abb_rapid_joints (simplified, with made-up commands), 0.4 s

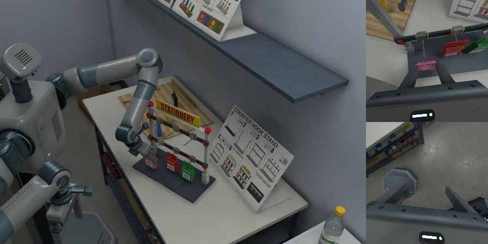R joints 102 83 -77 137 -70 105 -123, 354 -409 1014, 0 0 -100, 0 -100 0, 128. L joints 108 14 -124 127 -100 85 -11, 493 149 848, 26 42 -87, 85 -52 1, 55. Torso joints 635. Base. Camera 800 -1083 1999, -10 80 -60, 99 12 0
T_ROB_R: MoveAbsJ [102.1,83.1,-77.4,137.5,-70.5,105.3,-122.8], v10, fine, tool0;
T_ROB_R: g_MoveTo 128.0;
T_ROB_L: MoveAbsJ [107.9,14.0,-124.2,126.5,-99.9,85.2,-10.7], v10, fine, tool0;
T_ROB_L: g_MoveTo 55.2;
Set_torso [635.4];
Set_base [0.0,0.0,0.0];

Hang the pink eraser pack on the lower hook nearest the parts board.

T_ROB_L: MoveAbsJ [108.7,17.0,-125.1,126.6,-101.0,84.8,-13.6], v50, fine, tool0;
T_ROB_L: g_MoveTo 53.1;
